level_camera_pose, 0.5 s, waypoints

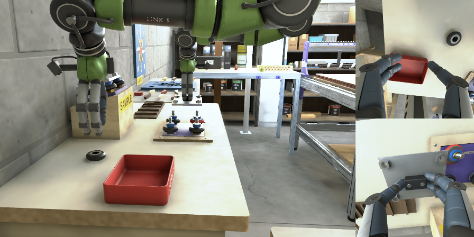R 38 195 1152, 0 100 -4, -7 -3 -100, 37, tips 0 -26 144, 12 29 146, -12 29 146. L -167 159 610, 0 100 0, 0 0 100, 54, tips 0 36 145, 12 -35 146, -12 -35 146. Base. Camera 291, 0 24 97, 100 0 0
R509549538500600496493497400037t500500500i500500500m500500500 L458540402500600500500500600054t500500500i500500500m500500500 B500500500

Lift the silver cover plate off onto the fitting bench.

R511562551500600497493497400022t500533485i500468488m500469489 L458540403500600500500500600054
